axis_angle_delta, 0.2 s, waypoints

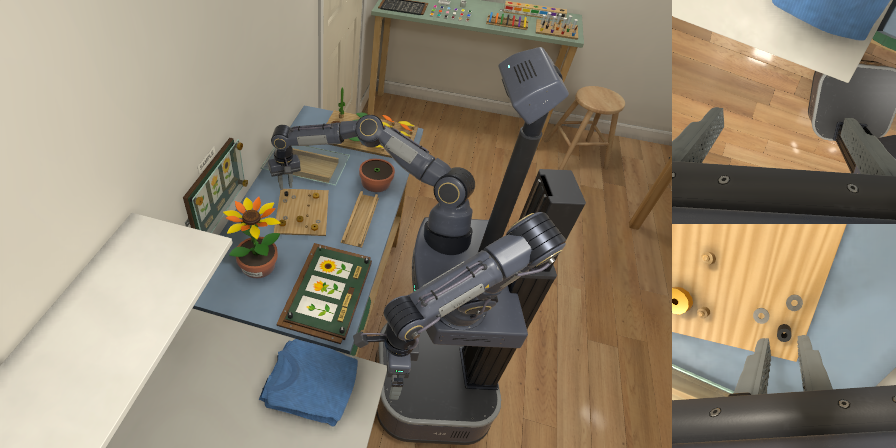R 641 -408 62, -1 0 -100, 93 36 -1, 25. L 282 441 254, 0 0 -100, 0 -100 0, 110. Base. Camera 418 1011 1335, 1 -69 -72, -100 -4 2

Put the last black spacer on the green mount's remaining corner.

right position: 0.1 -0.2 0.0; rotation: -0.72 -0.66 -0.19 0.4
left position: 0.0 0.0 0.0; rotation: -0.27 -0.96 0.04 0.1
base: 0.0 0.0 0.0
